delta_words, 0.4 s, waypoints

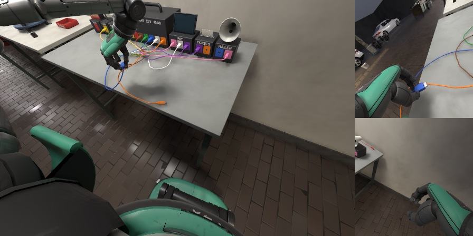R 469 23 68, -1 100 1, 59 0 81, 24, tips 15 27 124, 24 66 125, 6 66 125, -10 40 66, -21 39 59. L -251 275 444, -8 99 10, 98 6 20, 9, tips 14 -32 124, 23 -59 125, 6 -54 124, -10 -43 56, -22 -42 51. Base. Head 21 46. Camera 383, -6 84 54, 100 8 0

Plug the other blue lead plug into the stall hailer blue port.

R right 1 near 1 tipaway 0 open 1t500500500i500500500m500501500r500500500l500500500 L right 1 tipaway 0 close 9t503474490i498513495m500511495r500500501l501501501 B501500400 E500500
